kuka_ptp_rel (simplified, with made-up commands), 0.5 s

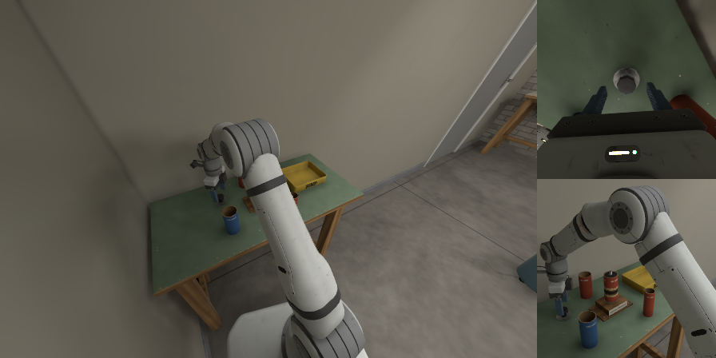R joints -21 38 85 0 56 -45, 626 220 53, 1 0 -100, 92 -40 1, 72. Torso joints 432. Base. Camera 7 131 624, 75 -17 -64, -22 -98 0

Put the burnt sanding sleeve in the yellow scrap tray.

PTP_REL {A1 3.34, A2 -7.64, A3 -1.57, A4 0.11, A5 9.41, A6 17.09}
